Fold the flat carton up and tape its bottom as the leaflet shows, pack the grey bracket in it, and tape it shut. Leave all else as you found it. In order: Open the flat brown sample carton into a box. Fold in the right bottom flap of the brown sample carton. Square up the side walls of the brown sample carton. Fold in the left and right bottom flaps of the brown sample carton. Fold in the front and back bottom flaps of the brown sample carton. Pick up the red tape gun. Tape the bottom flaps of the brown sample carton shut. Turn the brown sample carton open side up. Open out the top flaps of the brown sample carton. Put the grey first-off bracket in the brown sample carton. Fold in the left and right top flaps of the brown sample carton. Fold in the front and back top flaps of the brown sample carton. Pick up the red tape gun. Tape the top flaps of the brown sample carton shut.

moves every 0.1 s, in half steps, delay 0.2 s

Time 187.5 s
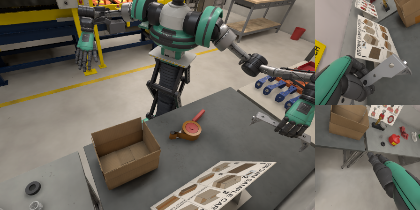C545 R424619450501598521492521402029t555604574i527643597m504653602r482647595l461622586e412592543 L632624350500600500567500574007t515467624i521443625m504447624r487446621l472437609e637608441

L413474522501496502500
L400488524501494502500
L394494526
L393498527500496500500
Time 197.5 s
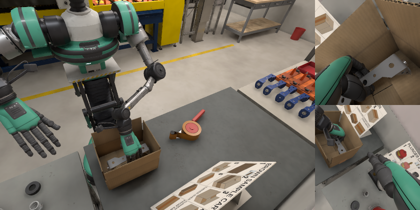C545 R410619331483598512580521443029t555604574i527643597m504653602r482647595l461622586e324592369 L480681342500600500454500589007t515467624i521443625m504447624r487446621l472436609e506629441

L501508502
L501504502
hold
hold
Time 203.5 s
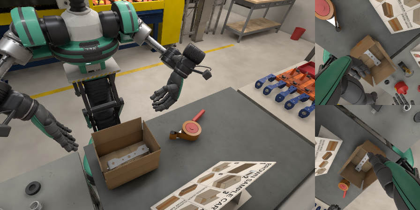C545 R451606331587528541479596480029t555604574i527643597m504653602r482647595l461622586e351607358 L507607360417528452472404494045t515484624i521424626m504423625r487423621l472420609e528612454

hold
R500500500
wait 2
Lt504498501i500495500m500499500
Lt529483498i501478498m500487502r500495501l500499500
Lt549461486i503459490m500461500r499480501l498492498
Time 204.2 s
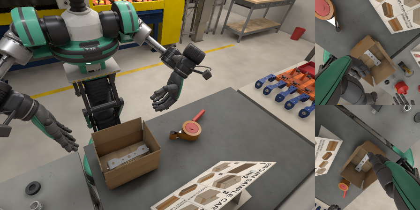C545 R451606331587528541479596480029t555604574i527643597m504653602r482647595l461622586e352607358 L507607360417528452472404494045t515484624i521424626m504423625r487423621l472420609e528612454

Lt547442468i504446477m500440488r497457494l493477492
Lt519435456i504458476m500443476r496445480l490468485
Lt491448462m501465478r497457477l491469481
Lt485471479i501491491l495483487
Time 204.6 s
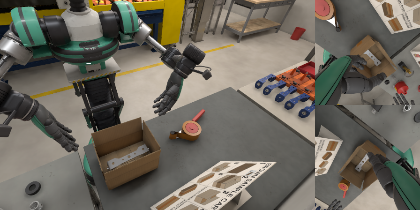C545 R451606331587528541479596480029t555604574i527643597m504653602r482647595l461622586e352607358 L507607360417528452472404494051t565448612i524381616m504383626r486400622l469410607e528612454

Lm500495495r499492492l498493493
Lt494497499l499497496
R507522503 L495522499l499497496
R514564508 L489564493t498499500m500499499r500499499
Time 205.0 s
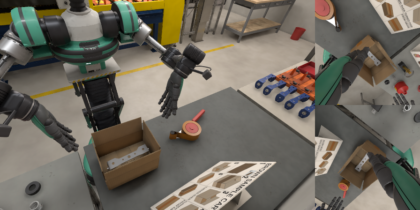C545 R451606331587528541479596480029t555604574i527643597m504653602r482647595l461622586e352607358 L507607360417528452472404494030t559398574i527357598m505348604r483357599l461381589e528612454

R521598511 L482598490
R523610512 L481610488501500502500
R529596513 L476594487
R537570520 L465568481t501500500
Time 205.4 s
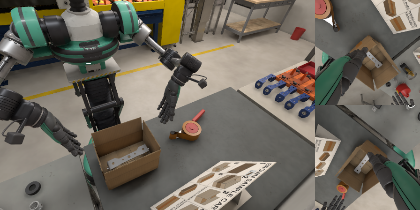C545 R453617332587528541479596480029t555604574i527643597m504653602r482647595l461622586e351611361 L505618359417528452472404494029t556396575i527357597m504347602r482355597l460378585e526617457

R549540527499502503500 L452540475502500496500
R559522533497502507500 L439520468505500492500t499500500
R564514534494500510500e551500488 L435514464505500488500t497499500
R567522535494500513500e556498488 L433520465505500488500
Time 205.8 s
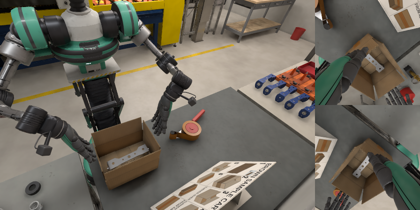C545 R461633336587528541479596480029t555604574i527643597m505653602r482647595l461622586e354618363 L498633355417528452472404493030t557397574i527357597m504346602r482355597l460378585e522623457

R564534534494500513500 L438534467506500490500t499499500i500499499m500502503
R560546530494500510500 L443548471506500490500t501500500i501500500m500504504
R548552525495500508500 L455554475506500490500i500500499
R534554517497502507500m500496505 L466554483505500492500t499500500i500500499m500503503
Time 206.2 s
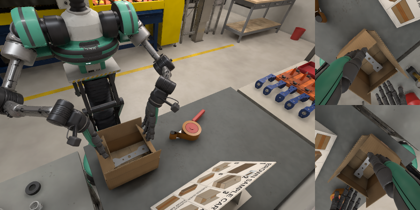C545 R473637342584538540470592476031t555604574i527643597m504656598r482647595l461622586e365617361 L486638348419537454463408490030t554396574i527356597m505344599r482355597l460378585e518623449

R523552512498502504500 L477552488502498496500t499500500i500501500m500503504
R517550509498500504500m501495506 L483552491502498499500t501500500i500500501
R504518502502500499500m501495507 L496520498499500503500i500500501
R485462490505500492500m501495506 L517464509496500509500t501500500m499503504
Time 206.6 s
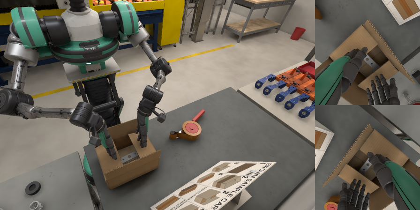C545 R480648346581545538464589473030t555604574i527643597m504656599r482647595l461622586e372620362 L479648345423545455456411486030t554396574i527356596m505345599r482355597l460378585e514625445

R468418482506500487500 L534420517494500513500e529482518
R460404480506500487500m500495505 L540404520494500513500
R469408486506500490500m500498502 L532410518494500510500t501500500i500500499m500499499
R484416496501498495500m500503497 L517426509496502505500m500498498
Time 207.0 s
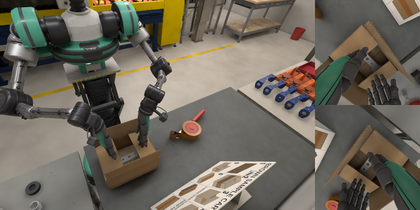C545 R478643345582542539466591474028t555604574i527643597m505650606r482647595l461622586e370619362 L481644346421541455460409487028t556396574i527357598m504349605r482355597l460378585e515624446

R494434506496490500500m500505494 L507446500492512495500t499500500i500500499m500498497
R495458515488480503500 L504466495484528489500i500501500
R493480523483472503500 L507480496477542485500i500497496
R488496530481470504500 L510488497475546485500m500501500
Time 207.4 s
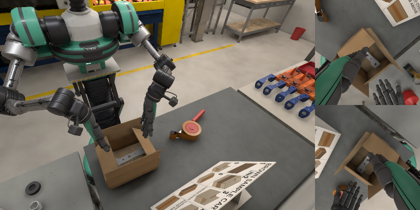C545 R474625344582539542470591472028t555604574i527643597m505652604r482647595l461622586e368614359 L485627348418538457460408494027t556396574i526360601m504348604r482355597l460378585e520619445

R485506534481468504500e488490495 L512492500475546485500m500501500
R484508535481468504500 L514498501475544485500m500496495
R484508533481470504500 L517502501475544485500
R486508531481470504500 L519504500475544485500
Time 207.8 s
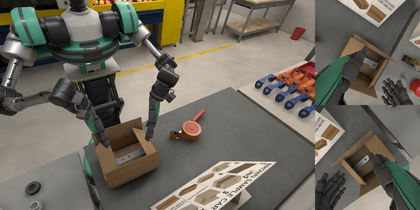C545 R471625350572546551475587457029t555604574i527643597m505653602r482647595l461622586e367612358 L486625348412541475454413520025t555396574i526360601m504352609r482355597l460378585e521617444

R491506524486476504500 L516506500478534487500
R494504513 L509504499489518493500m500501500
R498502504500496500500
L498498501m500496495
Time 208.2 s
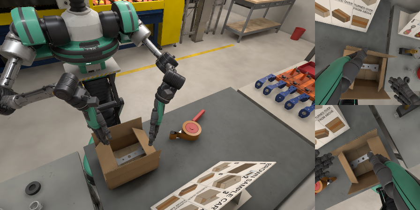C545 R468626356560555558483580442029t555604574i527643597m505653602r482647595l461622586e365611357 L490626349412547493456424548026t555396574i526359601m504349606r482355597l460378585e522615444

R500498500500500500500 Lm500494493
R497502507496494500500 L500498500493508497500
R491506517489482502500 L504500500483526491500i500501500
R487510524483472503500 L509500499477538488500i501497496m500501500
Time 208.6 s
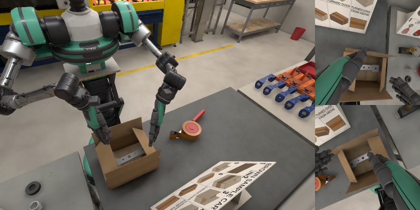C545 R468627357559555559484579441029t555604574i527643597m505653602r482647595l461622586e365611358 L490626349412548495456425550026t555396574i526359601m504350606r482355597l460378585e522615444

R485510530481470504500 L511502498475544485500
R486510531481470504500 L512504500474544483500m500496495
R487508533481470504500 L510506501474544483500m500494493
R487508533481468504500 L510506501475544485500i500497496
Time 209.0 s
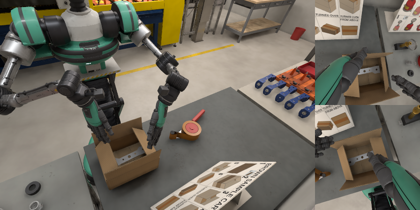C545 R465629361548562562493573432029t555604574i527643597m505653602r482647595l461622586e364611357 L492627349417555508465436569025t555396574i526360601m504352609r482355597l460378585e522614443

R485508534481468504500 L510504501475546485500i500501500
R485508534481470504500 L510504501475546485500i500497496m500501500
R487508533481470504500 L510504501475544485500
R488510535481470504500 L511506503474544483500m500497495
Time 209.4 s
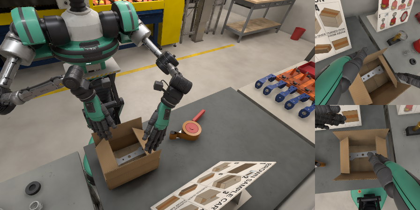C545 R462631368533572562507563423029t555604574i527643597m505653602r482647595l461622586e364610357 L494628350428566521484454587026t555396574i526360601m504349606r482355597l460378585e521613441

R488510535481468504500 L509504504472544484500
R486508536481468504500 L509506504473544486500i500501500
R485508534481470504500 L509504504475544485500i500497496
R486508536481470504500 L509506504474544483500
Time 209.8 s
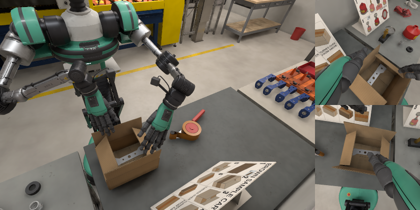C545 R459633375518580557523553418029t555604574i527643597m505653602r482647595l461622586e364609357 L497630350444578528509471595026t555396574i526359600m504351607r482355597l460378585e521611440

R486510536481470504500 L509506504474546483500
R486510536481470504500 L508506505475546485500m500501500
R486510536482470506500 L509504507475544485500m500497496
R486510536482468506500 L510506506475544485500i500501500
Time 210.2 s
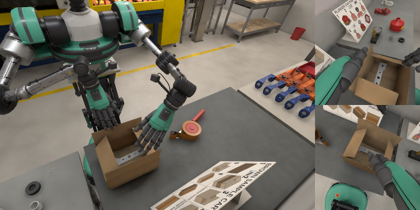C545 R455635382504588548539542418029t555604574i527643597m505653602r482647595l461622586e365609356 L500632351463589528537487592026t555396574i526359600m504350606r482355597l460378585e521611439

R486508536481468504500e509490495 L513508506474544483500i501497496
R485508537481470504500 L509510504475544485500
R485510537481470504500 L505510504475544485500
R486514536481470504500 L498510501475546485500i500497496
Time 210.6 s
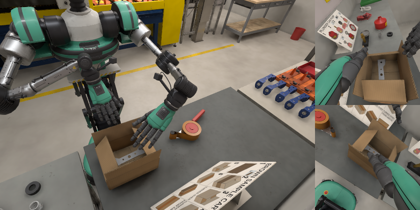C545 R452638389491594533557532425029t555604574i527643597m505653602r482647595l461622586e367607356 L503634352483597518566497575026t555396574i526360602m504350606r482355597l460378585e521610439

R488518530483470503500 L493508500474546483500e503496501
R491522524486476504500 L482506492480536486500i500501500
R495530515492486502500 L469506486489520493500i500497496
R497538507 L449508477
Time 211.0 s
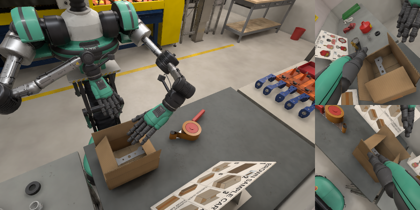C545 R449641395483597518571525435029t555604574i527643597m505653602r482647595l461622586e370607356 L503636351498600503586500551026t555396574i526359601m504350606r482355597l460378585e521609438

R499546498500498500500 L431510466
R501548495 L420510459
R502550492 L419512457
R501540495 L437510468i500501500
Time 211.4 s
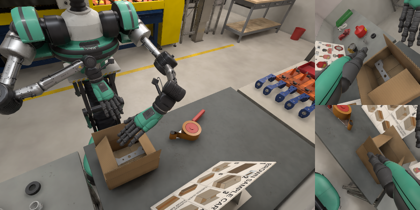C545 R448648397481597515574524437029t555604574i527643597m505653602r482647595l461622586e369609357 L494637347500600501589500546026t555396574i526359601m504350606r482355597l460378585e518610435

L466504483i501497496
R500504500
hold
hold
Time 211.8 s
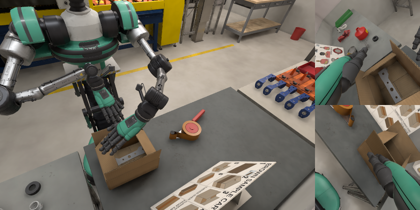C545 R449656395481597515574524437029t555604574i527643597m505653602r482647595l461622586e367612358 L481639340500600501589500546026t555396574i526360602m504350606r482355597l460378585e511611428

Li500501500
Li500497497
hold
hold
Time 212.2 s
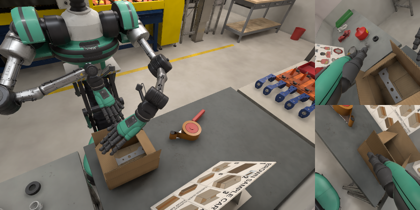C545 R449656396481597515574524437029t555604574i527643597m505653602r482647595l461622586e367612358 L481639340500600501589500546026t555396574i526360601m504350606r482355597l460378585e512611429

Li500500499
Li500500499
Li500500499
Li500496496m500496495
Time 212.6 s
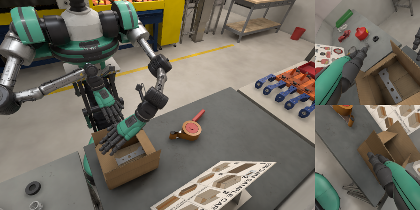C545 R449656395482597515574524437029t555604574i527643597m505653602r482647595l461622586e367612358 L481639340500600501589500546027t555396574i526358599m504350606r482355597l460378585e512611429

Lt514509503i500498497m500497496
Lt530536517i498502500m500504501r501502502l501499500
Lt523570532i496508505m500513504r503507505l504499500
Lt488596538i496507504m500515502r504508505l507499499
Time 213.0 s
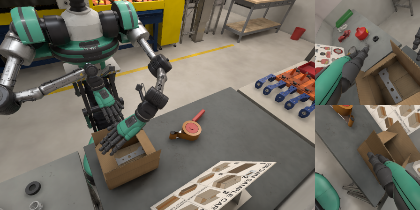C545 R449656395482597515574524437029t555604574i527643597m505653602r482647595l461622586e367612358 L481639340500600501589500546037t570407579i526360601m504350606r483355598l460377585e512611429

Lt443600520i497507504m500511499r504508503l508499499
Lt436573500m500504498l505498498
Lt459539489m500504499r501503501
Lt483514492r500503501
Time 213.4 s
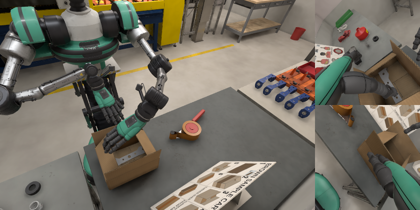C545 R449656395482597515574524437029t555604574i527643597m505653602r482647595l461622586e367612358 L481639340500600500589500546096t545512618i521368606m504366609r487365603l468375584e512611429

Lt494504495r500503501l501500500
L499516503m500501500
L498556504t498501498
L499594505
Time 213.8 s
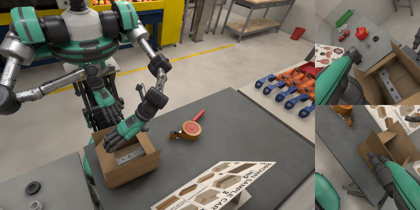C545 R449656395482597515574524437029t555604574i527643597m505653602r482647595l461622586e367612358 L481639340500600500589500546096t516536608i521370607m504369608r488369604l469376585e512611429

R501498497 L499608505
L499602503
R503498493 L499590503
R503498493 L498578501
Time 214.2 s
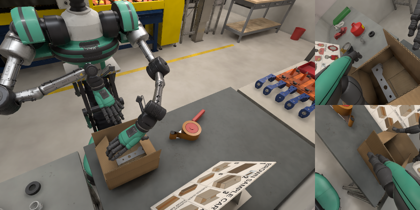C545 R449656395481597515574524437029t555604574i527643597m505653602r482647595l461622586e366612358 L481660341500600501589500546096t515537606i521370607m504370608r488369604l469376585e509618432

R503498493 L498570501
R504498495 L499564503
L501554502t499499500
L504544502i500501500
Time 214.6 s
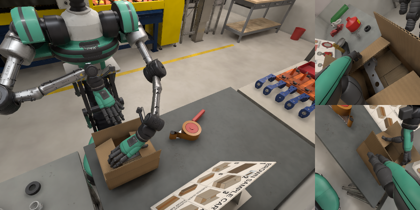C545 R449655394482597515574524437029t555604574i527643597m505653602r482647595l461622586e366611358 L481673341499600500589501546096t515537606i521370607m504369607r488369604l469376585e506621432

L504530502t500499500m500502502
R501500497
Lt501499501m499503503
Lt501499502m499504504
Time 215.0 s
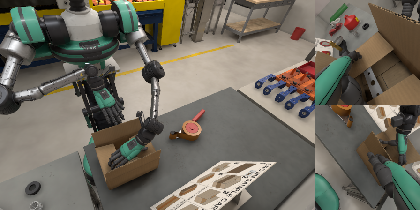C545 R450655394482597515574524437029t555604574i527643597m505653602r482647595l461622586e367611358 L481677341499600499589501546096t514537605i521371607m504368606r488369604l469376585e504622432

hold
Lt501498502m499504505
hold
R502502496 Lm499505504
Lm499505504
Lm499506504
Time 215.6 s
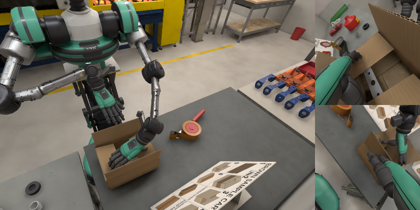C545 R450655394482597515574524437029t555604574i527643597m505653602r482647595l461622586e367611358 L481677341499600499589502546096t515537606i521371607m504368607r488369604l469376584e504622432

hold
R502500496 Lt500498502m499506504
R509498476
R517498450499500498500e492482491 Lm499507504
R519508438496498493500
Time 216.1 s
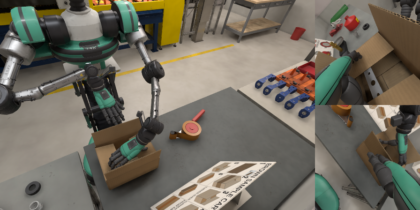C545 R450655392482597515574524437029t555604574i527643597m505653602r482647595l461622586e366611358 L481677341499600499589502546096t515537606i521371607m504368607r488369604l469376584e504622432

R519522438491498489500r500499501
R514536445490498487500r498500499 L504516502t501498503m499508505
R512542453490498487500r497500500
R507534468m497501499r498499500 Lm500508505
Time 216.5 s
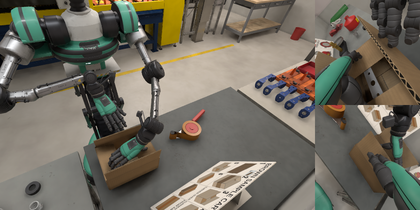C545 R454658383487599511576517438028t555604574i527643597m506652603r484645598l461622586e363609357 L480677341499600499589502546096t515537606i521371607m504368607r488369604l469376584e504623432

Rr500499501
R502508492501502502500m495501499 Lt502498502
Lm500509505
R500504493m494501499 Lm500509505
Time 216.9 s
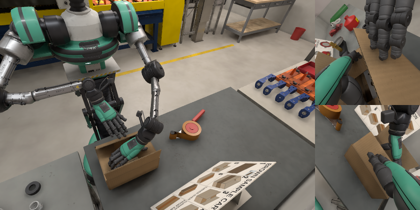C545 R455662378492599506578510439029t555604574i527643597m508653602r482645598l461622586e359610358 L480677341499600499589501546096t514537606i521371607m503368607r488369604l469376584e504623432

R502506492m493501499 Lm500510505
R502520480498502497500 Lt502497502
R503540466493502492500m492501498
R500548461492500491500
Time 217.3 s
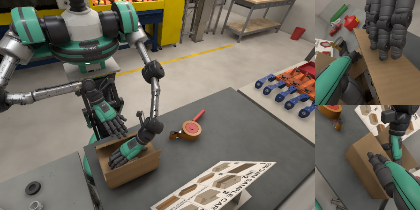C545 R455663378493600505579508439029t555604574i527643597m507653603r482645597l461622586e359610358 L480677341499600499589501546096t515537606i521371607m503369608r488369604l469376584e504623432

R498546466496500493500m492501499
R498540473497502495500 Lm501510505
R497538476498504497500 L504514502m501510505
R495532480499502498500m494497503 L505480501m501510506e515490502
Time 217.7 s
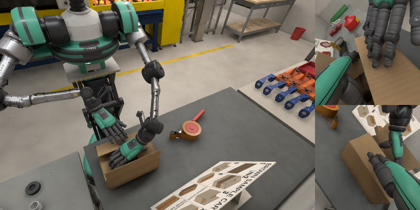C545 R455671372499600500580501440030t555604574i527643597m505656599r482645597l461622586e355612360 L480677341499600499589502546096t515537606i521371607m504369608r488369604l469376584e504623432

R495528484500502500500m495496505 L505436501e525480504
R496526489500502500500 L506402499m500504503e529472502
R496526493m496495506 L503390498t500501500m500498499
R493528497m497494506 L502392499t499502498m500493496
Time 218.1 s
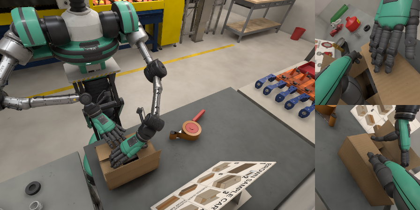C545 R455676369502600497580496440031t555604574i527643597m502657597r482645597l461622586e353613361 L481669341499600500589500546096t516534608i521371607m505378613r488369604l469376584e507621432

R493530497503502501500m498494506 L499398498m500492495
R493526497m498494507 L499430498
Rm499495506 L499470498
Ri500498503m499494507r500498503
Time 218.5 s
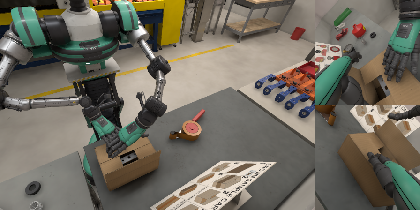C545 R455679368505600496580493441032t555604574i527645595m502657596r482646596l461622586e352614362 L481648341500600500589500546096t516536606i521371607m504371609r488369604l469376584e511615431

Ri500497504m499493509r500497503
Ri499496504
Ri499496504m499492510r500496504
Ri499496504m500489512 L501502497
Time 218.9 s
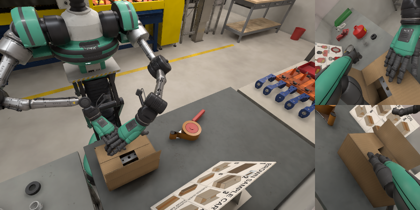C545 R455679368507600495580492441032t555604574i527645595m503658596r483646596l461622586e351615363 L481646341500600500589500546096t516536606i521371607m504370608r488369604l469376584e511614430

Ri499497504m500488513 L501504495
Ri499497504r500497504
Ri498496505m500488513
Ri498497504m500488513
